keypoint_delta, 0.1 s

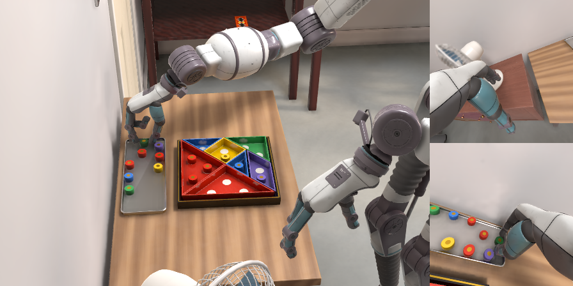R -218 1105 1476, -6 99 -15, -99 -5 9, 13, tips 22 34 153, 23 82 155, 8 54 93. L 189 885 875, 0 100 0, 91 0 40, 119, tips 21 13 152, 30 -130 154, 6 -130 154. Base. Camera 1132, -1 61 79, 100 1 0

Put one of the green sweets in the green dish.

R500500500496500500505501499t500501500i500498500m500500499 L500500500t500500500 B500500500
